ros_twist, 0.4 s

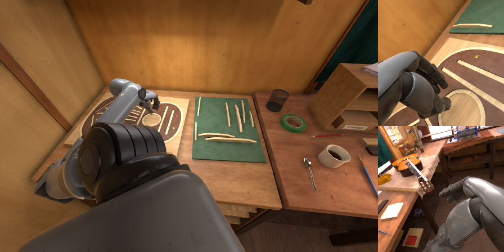R 416 -426 1244, 47 60 -65, 77 -64 -3, 96, tips 17 -13 122, 29 106 123, 6 107 125, -18 107 121. L 195 680 943, 4 3 -100, -85 -52 -5, 16, tips 17 -31 123, 25 -63 125, 6 -63 125, -13 -40 66. Base. Head 62 48. Camera 86 70 1477, 31 59 -75, 89 -46 0

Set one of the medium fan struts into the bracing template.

right_twist: {linear: {x: 0.000, y: 0.000, z: 0.000}, angular: {x: 0.00, y: 0.00, z: 0.00}}
right_gripper: {position: 0.096}
right_thumb: {thumb_x: 0.000, thumb_y: 0.000, thumb_z: 0.000}
right_index: {index_x: 0.000, index_y: 0.000, index_z: 0.000}
right_middle: {middle_x: 0.000, middle_y: 0.000, middle_z: 0.000}
right_ring: {ring_x: 0.000, ring_y: 0.000, ring_z: 0.000}
left_twist: {linear: {x: 0.249, y: -0.101, z: -0.003}, angular: {x: 0.00, y: 0.00, z: -0.81}}
left_gripper: {position: 0.016}
left_thumb: {thumb_x: 0.000, thumb_y: 0.000, thumb_z: 0.000}
left_index: {index_x: 0.000, index_y: 0.000, index_z: 0.000}
left_middle: {middle_x: 0.000, middle_y: 0.000, middle_z: 0.000}
left_ring: {ring_x: 0.000, ring_y: 0.000, ring_z: 0.000}
cmd_vel: {linear: {x: 0.000, y: 0.000}, angular: {z: 0.000}}
head: {pan: 0.00, tilt: 0.00}
